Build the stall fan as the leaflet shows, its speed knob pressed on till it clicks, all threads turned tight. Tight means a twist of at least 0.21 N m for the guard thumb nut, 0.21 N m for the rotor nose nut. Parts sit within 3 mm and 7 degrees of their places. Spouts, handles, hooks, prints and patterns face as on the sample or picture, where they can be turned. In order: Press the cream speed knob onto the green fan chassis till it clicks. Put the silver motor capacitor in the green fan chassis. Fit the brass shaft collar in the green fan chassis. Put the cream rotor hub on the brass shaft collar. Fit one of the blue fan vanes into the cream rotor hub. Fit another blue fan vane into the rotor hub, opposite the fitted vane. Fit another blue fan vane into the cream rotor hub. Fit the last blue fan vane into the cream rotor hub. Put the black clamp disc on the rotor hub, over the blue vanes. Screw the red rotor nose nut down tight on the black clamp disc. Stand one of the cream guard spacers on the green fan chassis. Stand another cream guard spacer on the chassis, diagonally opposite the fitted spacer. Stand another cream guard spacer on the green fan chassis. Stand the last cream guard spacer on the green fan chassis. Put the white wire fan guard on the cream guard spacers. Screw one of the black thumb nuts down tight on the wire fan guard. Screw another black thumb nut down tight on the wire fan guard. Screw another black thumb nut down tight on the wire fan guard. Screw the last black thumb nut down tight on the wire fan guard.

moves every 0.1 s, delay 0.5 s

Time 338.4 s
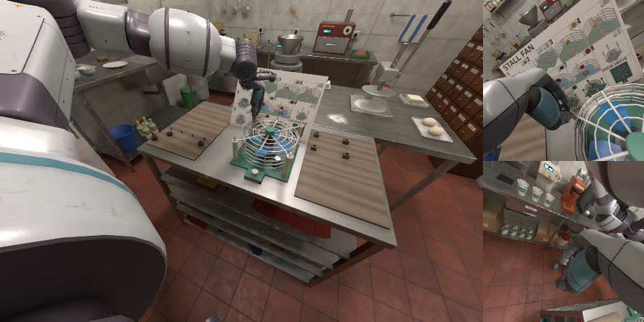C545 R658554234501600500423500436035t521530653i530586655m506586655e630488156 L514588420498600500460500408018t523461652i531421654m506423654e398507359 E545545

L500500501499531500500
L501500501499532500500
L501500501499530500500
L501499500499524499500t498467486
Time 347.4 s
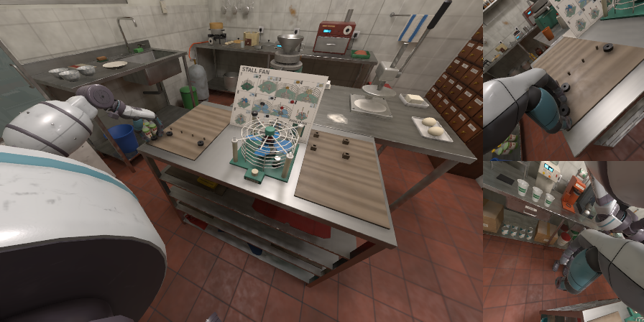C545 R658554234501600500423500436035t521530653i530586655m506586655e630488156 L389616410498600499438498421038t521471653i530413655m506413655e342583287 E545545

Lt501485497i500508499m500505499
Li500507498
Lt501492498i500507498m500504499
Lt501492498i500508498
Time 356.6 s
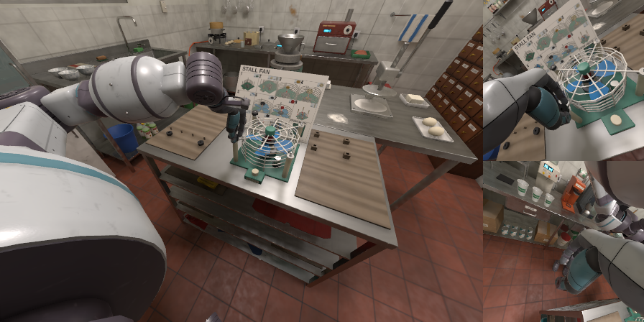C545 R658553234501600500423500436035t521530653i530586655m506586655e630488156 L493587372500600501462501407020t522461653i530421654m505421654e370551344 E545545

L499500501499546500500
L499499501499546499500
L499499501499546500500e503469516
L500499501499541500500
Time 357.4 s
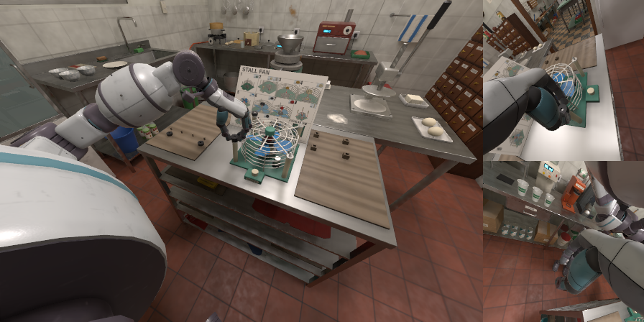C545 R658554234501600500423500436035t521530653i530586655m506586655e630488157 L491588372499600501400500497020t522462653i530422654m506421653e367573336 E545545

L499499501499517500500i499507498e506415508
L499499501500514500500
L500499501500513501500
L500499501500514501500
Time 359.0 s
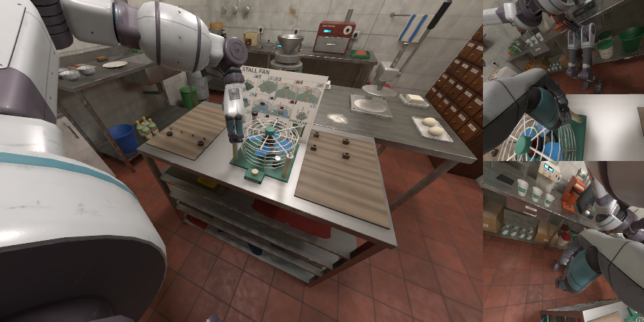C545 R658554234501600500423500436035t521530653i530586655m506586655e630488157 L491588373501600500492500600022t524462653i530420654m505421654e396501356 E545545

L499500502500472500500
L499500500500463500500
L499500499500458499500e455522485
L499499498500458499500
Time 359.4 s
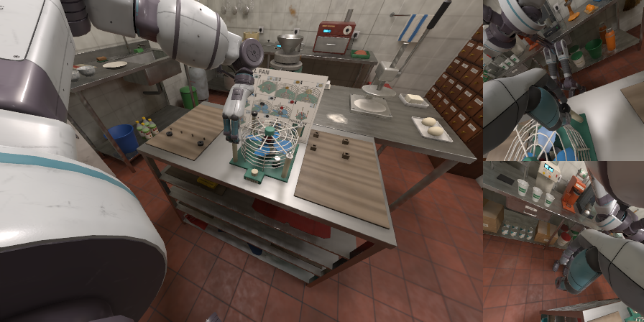C545 R658554234501600500423500436035t521530653i530586655m506586655e630488157 L492588374500600500522500598025t523464653i529417654m506419654e407495359 E545545

L499499497500460499500t499502500m500499500
L500500498500466499500m500498500
L500500498500472499500i500499501m500498501e464549486
L501500498500474499500t499502501e467567487
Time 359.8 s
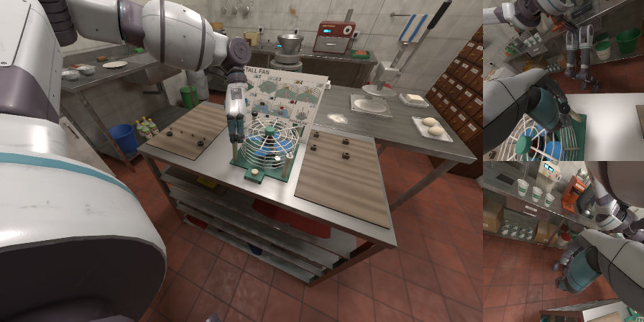C545 R658554234501600500423500436035t521530653i530586655m506586655e630488156 L492588374498600500478499598031t523467653i530415654m506416654e398499357 E545545

L502501498500475499500
L503500498500476500500e483580489
L503500498500477500500
L501500498500476500500
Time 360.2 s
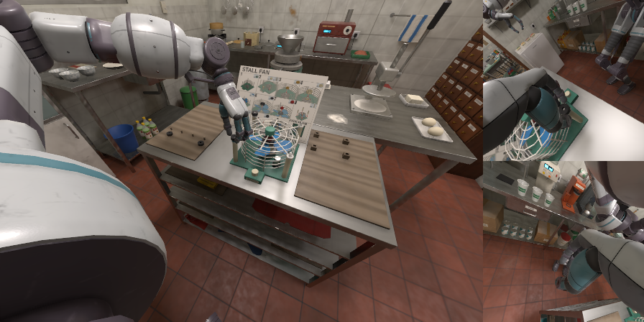C545 R658554234501600500423500436035t521530653i530586655m506586655e630488157 L492588373499600500431499572034t522469653i530415654m506415654e380512350 E545545

L502499498501470500500
L502500499501461500500
L502500499501457500500
L502499499501456500500
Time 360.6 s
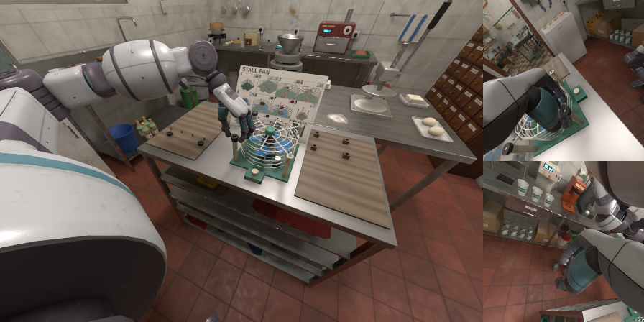C545 R658553234501600500423500436035t521530653i530586655m506586655e630488156 L492587373499600500409499542036t522471654i530414655m506414655e370542345 E545545

L502499500501456500500
L502500500501457500500
L502500500501458500500
L501500500501459500500
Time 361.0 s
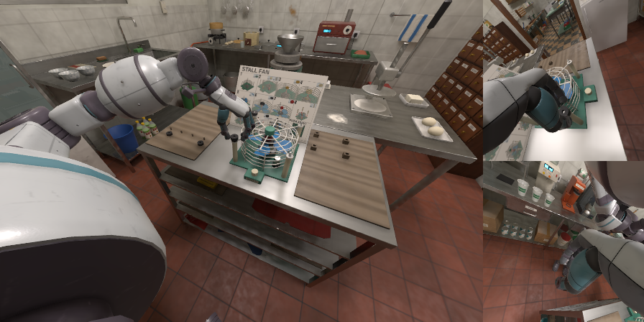C545 R658554234501600500423500436035t521530653i530586655m506586655e630488156 L493587373499600500400499493036t522471654i530414655m506414655e367562339 E545545

L500501500501461500500
L499501500501465501500
L498500501500467501500
L498500501500468501500e527413519
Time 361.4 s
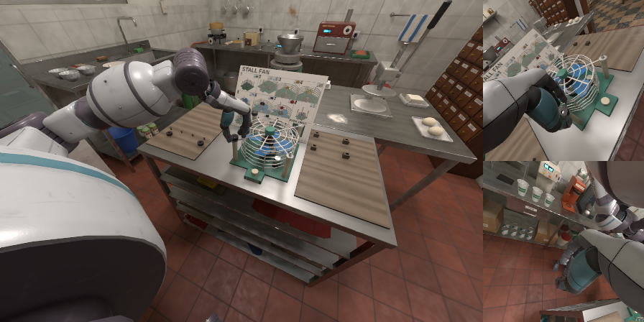C545 R658554234501600500423500436035t521530653i530586655m506586655e630488157 L493587373499600500424499435036t522471654i530414655m506414655e365565337 E545545

L499500500500468501500
L500500500500468500500
L500499501500464500500
L500499501500459501500
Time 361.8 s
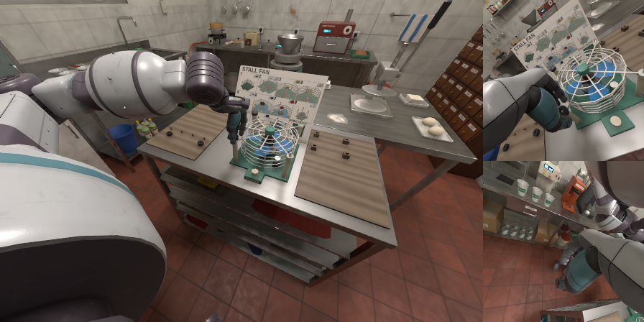C545 R658554234501600500423500436035t521530653i530586655m506586655e630488156 L494587373500600501470501405036t522471654i530414655m506414655e369544344 E545545

L501498502501456502500
L501498501501455501500
L501499501500454501500
L500500501499454501500e548470504
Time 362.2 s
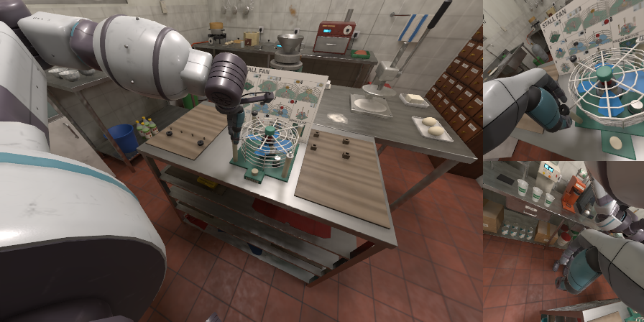C545 R658553234501600500423500436035t521530653i530586655m506586655e630488157 L494586373501600501516501401036t522471654i530414655m506414655e382511351 E545545

L500500501499460500500t500495500i500505500m500504500e540470499
L500499501500469500500t500493500i500506500m500505500e530475496
L499500500500477501500t500493500i500506500m500505500e531467489
L499499501500486501500t500494500i500506500m500505500e525469487
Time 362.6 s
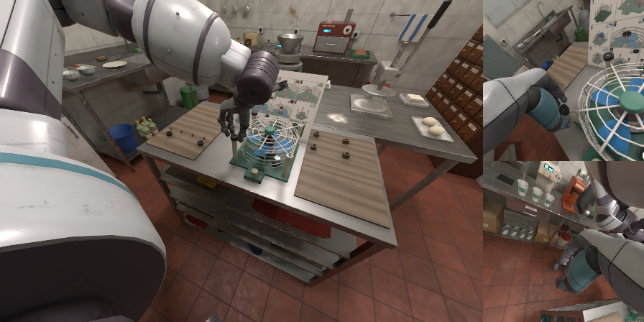C545 R658553234501600500423500436035t521530653i530586655m506586655e630488157 L494586373500600502572501430036t522471654i530414655m506414655e405491357 E545545

Lt500494500i500507500m501500500
L500499500t500494499i500502499m500500499
Lt500494498i500506498m500504498
L500500500499502500500t501489496i500509497m500507498
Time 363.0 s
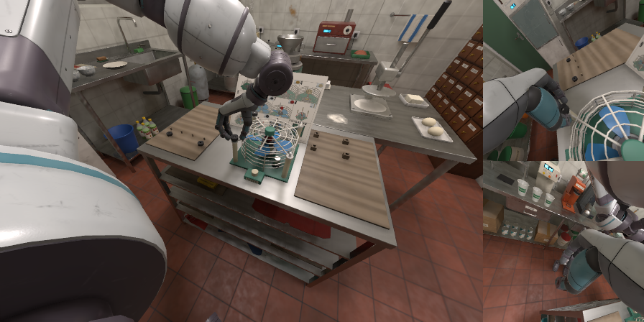C545 R658554234501600500423500436035t521530653i530586655m506586655e630488157 L494587374499600502597501476027t522465654i530418655m506418655e422481357 E545545

L500500500499510499500m500506499
L500499501499522499500t501488496i499509497
L499500501499534499500
L500500500499541500500t501487496
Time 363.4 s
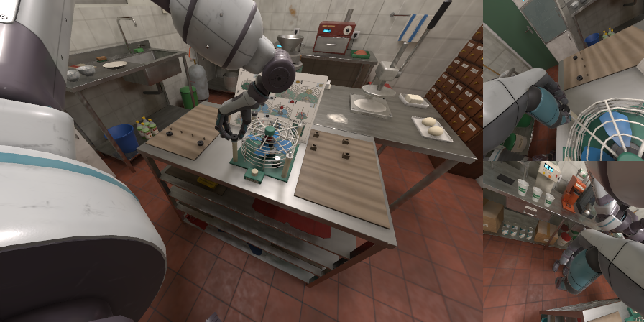C545 R658554234501600500423500436035t521530653i530586655m506586655e630488156 L494587374499600502599502484022t522461654i530421655m506418655e428473354 E545545

L500500499500544500500t501484496i500509498
L500501499500546499500t501482495i500510497m501505498
L500501499500546499500
L499501499501545499500
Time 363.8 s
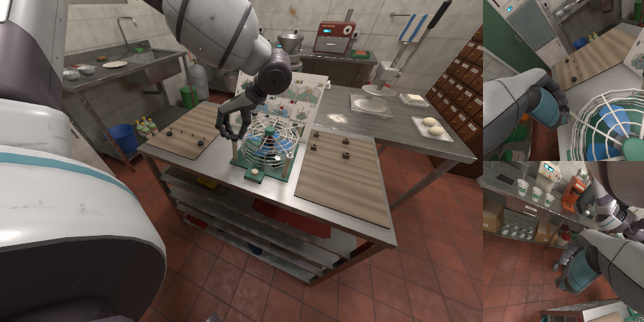C545 R658554234501600500423500436035t521530653i530586655m506586655e630488157 L494587374499600500593501463019t522461653i530423655m505421655e425473353 E545545

L499501499501541499500
L499501499500535499500
L500502499500532499500e451531485
L500502500500531499500e461520482
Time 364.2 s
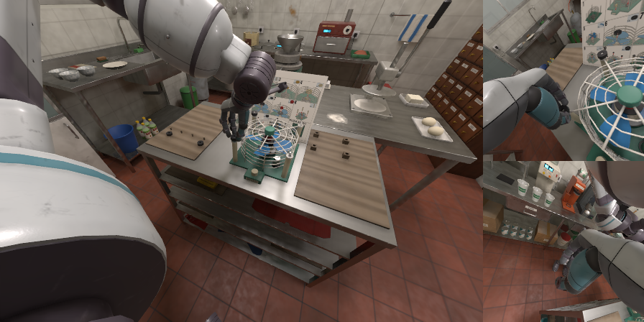C545 R658554234500600500423500436035t521530653i530586655m506586655e630488157 L494587374499600499551500414019t522462653i530424654m506421654e410476351 E545545

L499501500500531499500e467509478
L499501500500531499500
L499502499499534499500
L499502499499537500500
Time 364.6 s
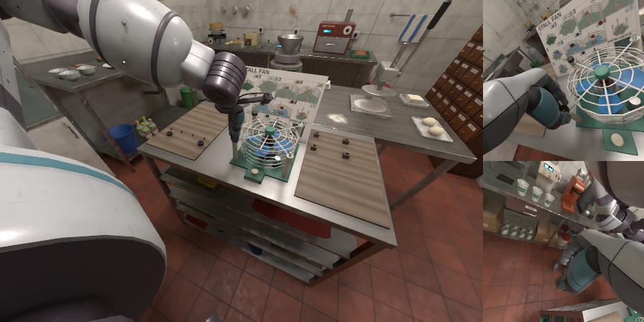C545 R658554234500600500423500436035t521530653i530586655m506586655e630488156 L494587373499600500497500400019t523462653i530424654m506422654e388488346 E545545

L499501500499534499500
L499501500499527499500e504474486
L499501501499523499500
L499502501499522499500
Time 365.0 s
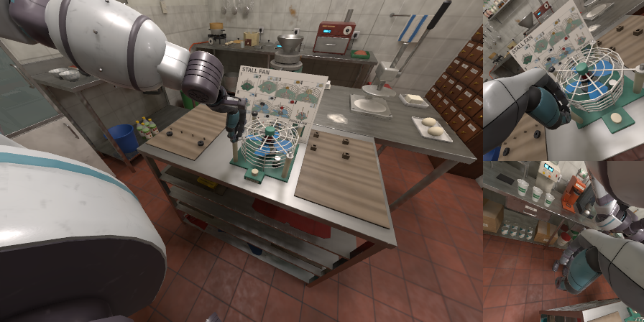C545 R658554234501600500423500436035t521530653i530586655m506586655e630488157 L494587373499600501453500412019t522462653i530424654m506421654e374493337 E545545

L499502501499522499500e492515503
L499502501500522499500e478545508
L499502501499523500500e474562512
L499502501499524500500
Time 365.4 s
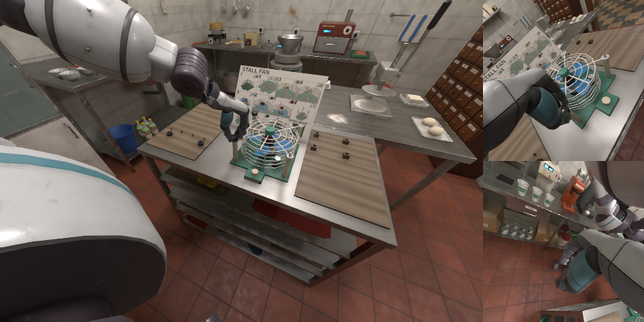C545 R658554234501600500423500436035t521530653i530586655m506586655e630488157 L494587372498600501418499443019t522461653i530424654m506421654e372483329 E545545

L500502501499529500500
L500502500499534500500
L500502500498537500500
L500502501499538501500
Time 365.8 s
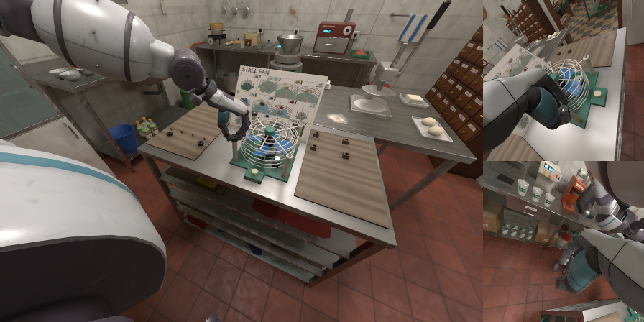C545 R658554234501600500423500436035t521530653i530586655m506586655e630488157 L493587372499600501404500472019t522461653i530423654m506421654e369489330 E545545

L500502501499539501500
L500501500499538501500
L500502501499537501500
L500502501499539501500t499482494
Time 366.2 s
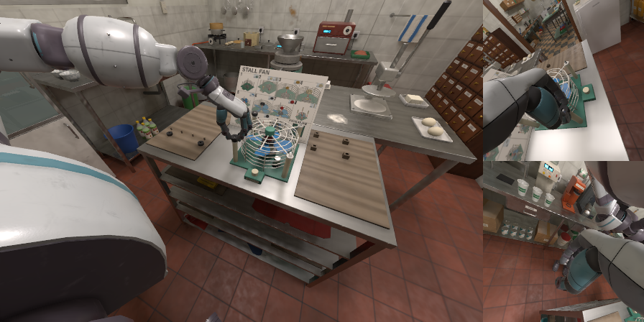C545 R658554234501600500423500436035t521530653i530586655m506586655e630488157 L493587372500600501401500516019t523461653i530423654m506421654e364512336 E545545

L500501500499542502500e554562526
L501501501499540502500t499490497i500506498m500503499
L501501500500531502500t501499500i500501500m500501500
L501501500500523502500t501500500i500499500m500499500
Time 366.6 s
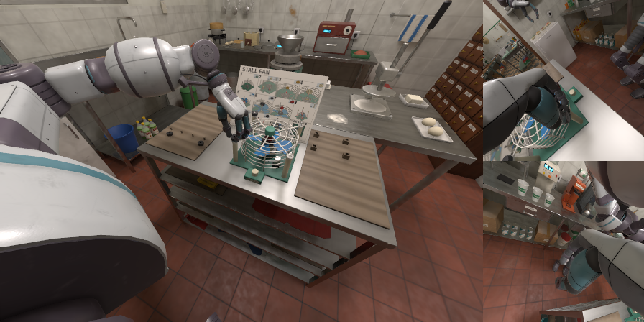C545 R658554234501600500423500436035t521530653i530586655m506586655e630488156 L492587372501600501424500566018t523461653i530423654m506421654e371539346 E545545

L501501500500520502500t500501500e521504510
L500501500500519502500i500499500m500498500e512485510
L500501500500517501500t499500500i500499500e507473510
L500500500500516501500t498503500i500495500m500495500e502469508
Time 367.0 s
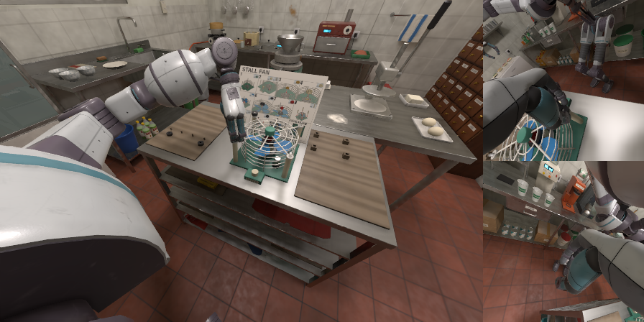C545 R658554234501600500423500436035t521530653i530586655m506586655e630488156 L491588373501600500471500596019t523461653i530423654m506421654e390564356 E545545

L500500501500515501500t497507500i500493500m500495500e502470507
L500499501500514500500t497507499m500497500e503472506
L499500501499510500500t498504499i500498500m500499500e503481504
Lt499500500
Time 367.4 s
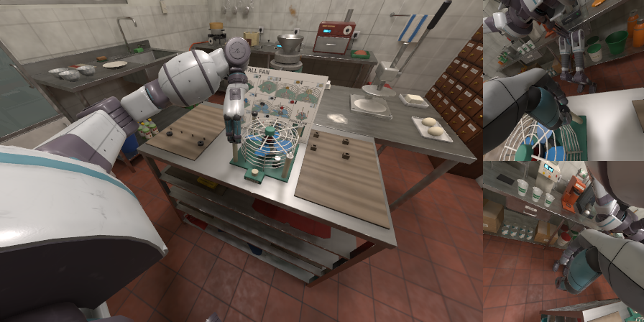C545 R658554234501600500423500436035t521530653i530586655m506586655e630488156 L492588373500600501500499600023t524464653i530421655m506420654e399565360 E545545

L500500500500494500500
L500500500500482500500
L499500500500470500500t500499500
L499500499500460500500
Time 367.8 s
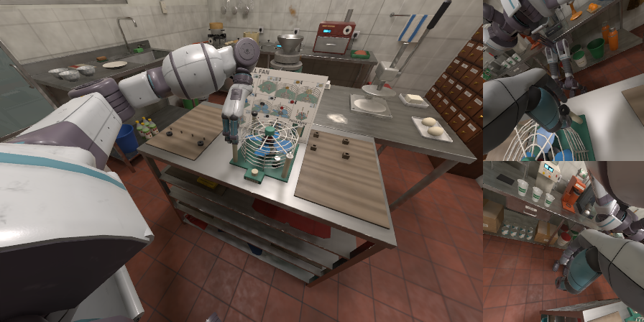C545 R658554234501600500423500436035t521530653i530586655m506586655e630488157 L492588373500600501522499598035t522470653i530415655m506415654e400553363 E545545

L499499498500455499500
L500499498500454499500
L500499499500454499500
L501500499500454499500
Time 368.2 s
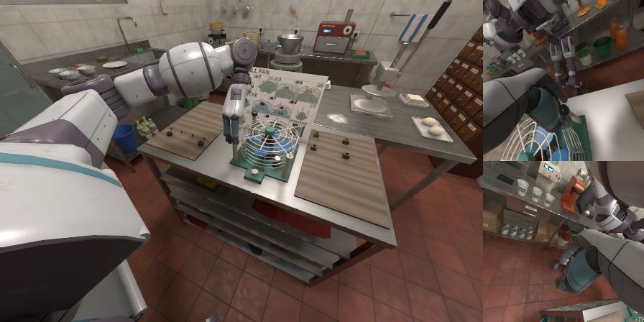C545 R658554234501600500423500436035t521530653i530586655m506586655e630488156 L492588373499600500507500600035t521470653i530415655m506415654e398550363 E545545

L501500499500453499500
L501499499501453498500
L501499499501455498500e468478470
L501499499501458498500
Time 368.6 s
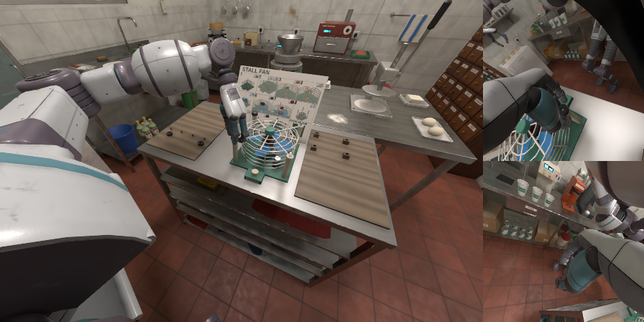C545 R658554234501600500423500436035t521530653i530586655m506586655e630488157 L492588373498600500446499584034t521470653i530415655m506415654e383545355 E545545

L501499499501460498500
L501499499501462499500
L501499500501464499500
L501500500500465499500
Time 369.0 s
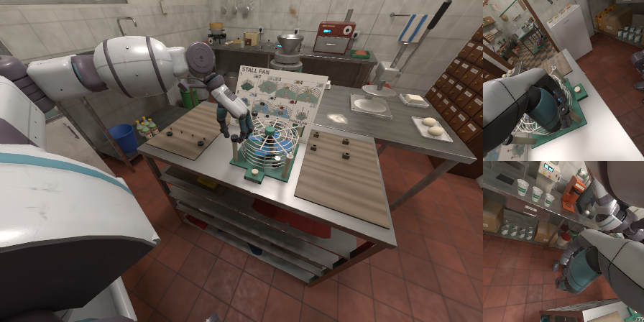C545 R658554234501600500423500436035t521530653i530586655m506586655e630488156 L492588372497600500405497531034t521470653i530415655m506415654e367535343 E545545

L501500500500465499500e500501500
L501500500501464500500
L502499500501462500500
L502499500501459500500
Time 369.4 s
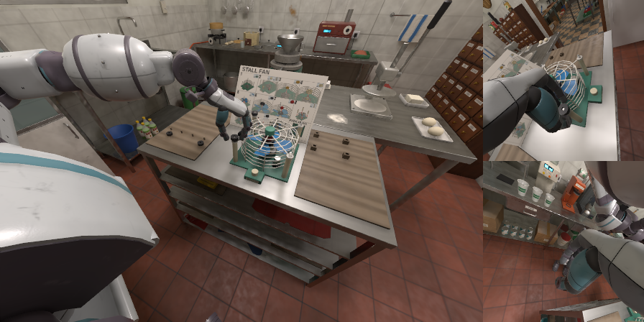C545 R658554234501600500423500436035t521530653i530586655m506586655e630488157 L493588372498600500403498474034t521470653i530415655m506415654e359528334 E545545

L502499501501457501500
L501500501501455501500
L501500501501454501500
L501500501501455502500e552534539
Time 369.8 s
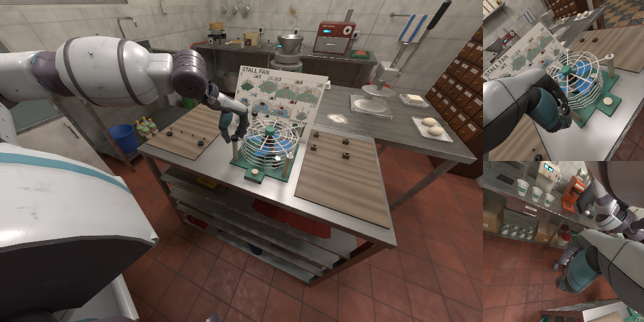C545 R658554234501600500423500436035t521530653i530586655m506586655e630488157 L493588373499600500429499429034t521470653i530415655m506415654e359528334 E545545

L502499500501468502500
L502499500501483502500
L500500499501491502500
L499499500500493501500e510502506
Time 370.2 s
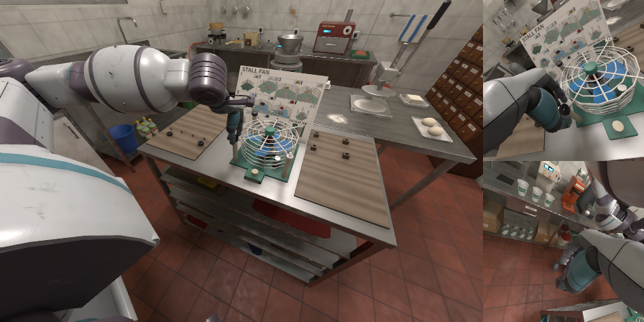C545 R658554234501600500423500436035t521530653i530586655m506586655e630488157 L493587373501600500485500401034t521470653i530415655m506415654e370536345 E545545

L500500500500493501500e508497506
L501500500500493501500e508493506
L502500500500493500500e509488506
L500500501500493500500e505484504
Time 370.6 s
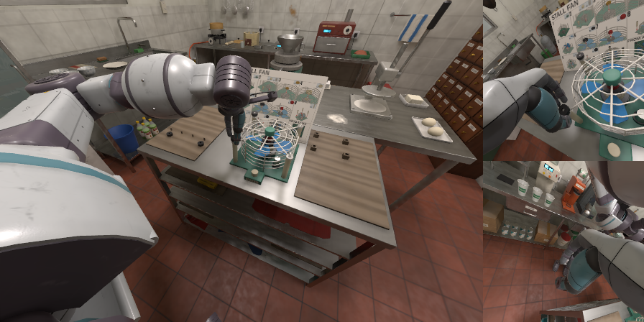C545 R658555234501600500423500436035t521530653i530586655m506586655e630488157 L494588373501600501525500403034t521470653i530415655m506415654e385547356 E545545

L499498500500493500500e507481504
L499497500500493500500e506479503
Re500498500 L499501499499493500500e507482504
L501498501500493500500e507481504
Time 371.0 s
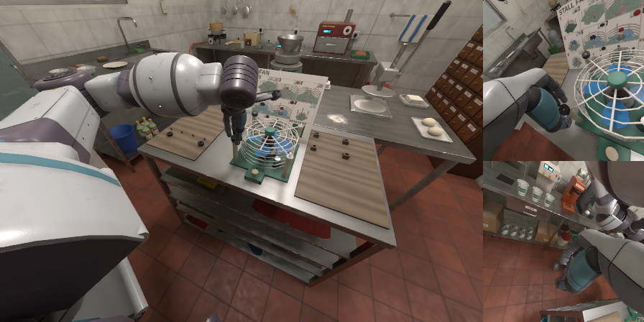C545 R658554234501600500423500436035t521530653i530586655m506586655e630488157 L494587373500600501535501406034t521470653i530415655m506415654e389546358 E545545

Re500503500 L500502500500493501500e508485504
Re500501500 L500499500500491500500e509480504
L500499500500488500500e512477504
L500499500500486500500e514475504
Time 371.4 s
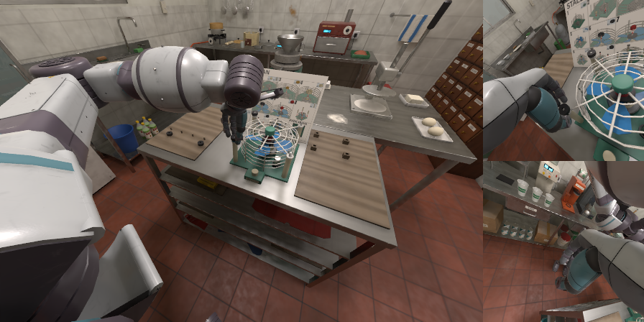C545 R658554234501600500423500436035t521530653i530586655m506586655e630489157 L494587373500600501544501410034t521470653i530415655m506415654e391540360 E545545

L500500500500486500500e515477504
L499499501500485501500e514478504
L501497501500485500500e515479504
L499501500499481501500e518479504
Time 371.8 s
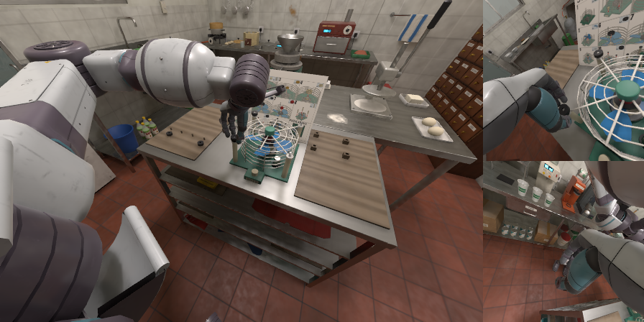C545 R658554234501600500423500436035t521530653i530586655m506586655e630488157 L494587373500600501555501416034t521470653i530415655m506415654e394531361 E545545

L500499501500470500500e525472504
L500499501500465501500t500497500i500503500m500503500e526477505
L501499500500474501500t500495500i500505500m500505500e518486504
L502501499499485501500t500495500i500505500m500505500e514483501
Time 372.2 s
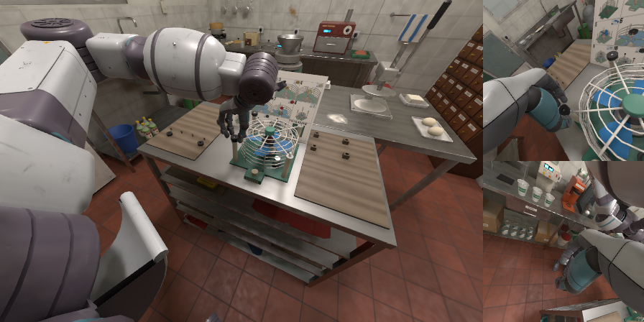C545 R658554234501600500423500436035t521530653i530586655m506586655e630488157 L494587374500600502571501429034t521470653i530415655m506415654e400521363 E545545

L500501499499490500500t500496500i500505500m500505500e515463494
L500499500500492500500t500496500i499500500m500505500e517449489
L500497501500494500500t500501500m500505500e517450487
Li500499500m500505500e512468491
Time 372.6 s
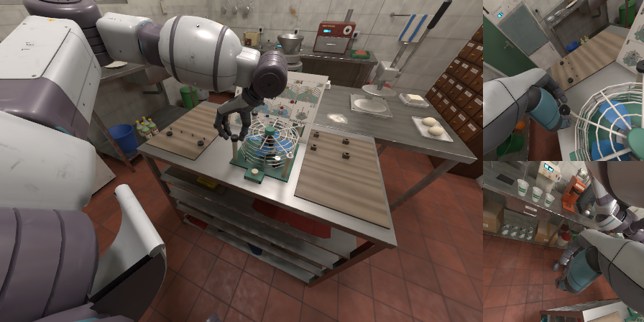C545 R658554234501600500423500436035t521530653i530586655m506586655e630488157 L494587374499600502593501464031t521468653i530417655m506416654e408512365 E545545

L499499501500499500500t501496499i500503499m500501499
Lt501489498i500507498m500503498
Lt501487497i500508498
L500500500500501500500t502486497m500503499
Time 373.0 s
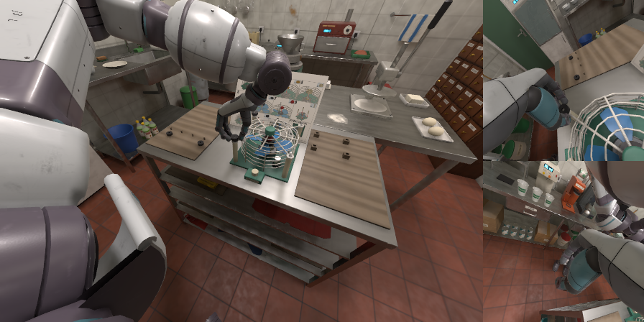C545 R658554234501600500423500436035t521530653i530586655m506586655e630488157 L494587373499600501597501477023t521465654i530419655m506423655e415498363 E545545

L500500500500509500500t502484496i500508498m500504498e493510502
L500500500500520500500t502483495i500509497e483523504
L500500500500532500500t501488497i500508498e472538505
L500500500500541500500t501486497i499509498e462550503
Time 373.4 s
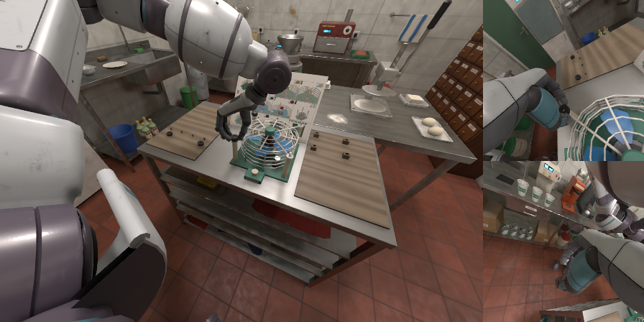C545 R658554234501600500423500436035t521530653i530586655m506586655e630488157 L494587374499600501598501479021t521464653i530421654m506424654e417490360 E545545

L500500500500545499500t501485495i499510497e455557498
L500500499500546499500t502482495i499511497m501505498e451558492
L499500499501546499500e447554484
L499500500501546499500t501483495e446549477
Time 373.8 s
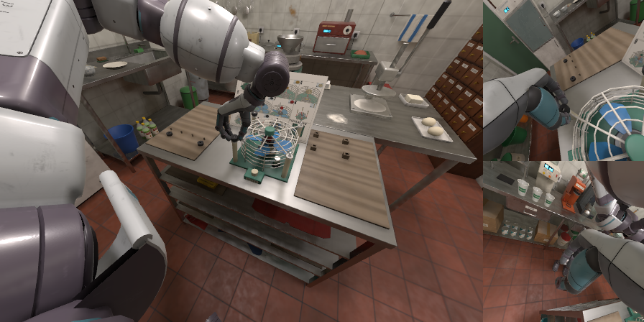C545 R658554234501600500423500436035t521530653i530586655m506586655e630488157 L494587374499600501592501460020t521462653i530421654m505424654e414495361 E545545

L499500500500546499500
L499500500500546498500
L499500500500546498500
L499500500500546498500
